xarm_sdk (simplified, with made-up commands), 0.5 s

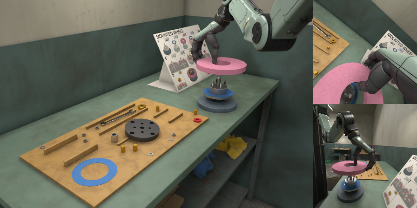R 704 -261 187, -14 -4 -99, 94 31 -14, 54, tips 20 19 149, 28 92 150, 5 91 150, -16 86 145. Base. Camera -116 556 493, 75 -52 -41, -57 -83 0
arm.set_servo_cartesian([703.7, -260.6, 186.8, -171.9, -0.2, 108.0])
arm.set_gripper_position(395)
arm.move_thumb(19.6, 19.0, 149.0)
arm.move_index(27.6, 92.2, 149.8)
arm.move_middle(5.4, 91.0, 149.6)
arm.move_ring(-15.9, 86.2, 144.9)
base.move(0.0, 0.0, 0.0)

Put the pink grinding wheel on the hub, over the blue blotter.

arm.set_servo_cartesian([702.2, -258.7, 169.9, -171.2, -0.2, 108.0])
arm.set_gripper_position(286)
arm.move_thumb(23.2, 75.6, 127.0)
arm.move_index(26.8, 57.2, 139.7)
arm.move_middle(5.8, 72.9, 144.4)
arm.move_ring(-15.2, 78.8, 143.4)
base.move(-0.1, 0.0, 0.0)
